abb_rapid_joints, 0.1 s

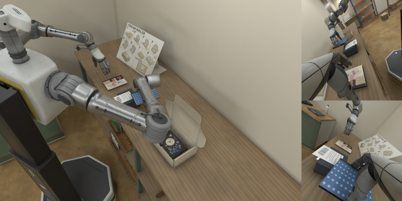R joints 10 78 -26 130 75 -45 -7, 494 -330 115, 4 4 -100, 61 79 5, 104, tips 9 -11 133, 25 111 135, 7 111 135, -11 111 132. L joints 68 52 -74 107 106 -51 -43, 565 72 120, -1 -3 -100, 21 98 -3, 104, tips 9 12 132, 25 -113 135, 7 -114 135, -11 -114 130. Torso joints 811. Base. Camera -351 -871 1056, 62 36 -70, 50 -87 -1
T_ROB_R: MoveAbsJ [9.9,78.2,-25.5,130.2,74.7,-45.5,-6.8], vmax, fine, tool0;
T_ROB_R: g_MoveTo 103.7;
T_ROB_R: Set_thumb [8.6,-11.2,132.6];
T_ROB_R: Set_index [24.7,111.2,135.3];
T_ROB_R: Set_middle [6.5,110.7,135.2];
T_ROB_R: Set_ring [-11.4,110.9,132.0];
T_ROB_L: MoveAbsJ [68.4,51.5,-73.8,107.4,105.8,-51.4,-43.4], vmax, fine, tool0;
T_ROB_L: g_MoveTo 103.7;
T_ROB_L: Set_thumb [8.5,11.7,132.5];
T_ROB_L: Set_index [25.2,-112.7,134.8];
T_ROB_L: Set_middle [6.8,-113.7,134.8];
T_ROB_L: Set_ring [-11.3,-113.7,130.4];
Set_torso [811.2];
Set_base [0.0,0.0,0.0];

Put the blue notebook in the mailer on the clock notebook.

T_ROB_R: MoveAbsJ [-4.5,86.8,-18.8,135.7,73.8,-36.8,-5.1], vmax, fine, tool0;
T_ROB_R: g_MoveTo 90.9;
T_ROB_R: Set_thumb [7.6,11.0,136.7];
T_ROB_R: Set_index [23.7,98.4,138.4];
T_ROB_R: Set_middle [6.6,104.6,136.1];
T_ROB_R: Set_ring [-11.4,108.0,132.6];
T_ROB_L: MoveAbsJ [70.8,41.2,-72.5,96.3,110.3,-58.4,-54.1], vmax, fine, tool0;
T_ROB_L: Set_thumb [8.0,18.0,128.4];
T_ROB_L: Set_index [25.2,-120.7,129.8];
T_ROB_L: Set_middle [6.8,-120.4,131.2];
T_ROB_L: Set_ring [-11.3,-121.4,126.4];
Set_base [0.0,-0.1,0.0];
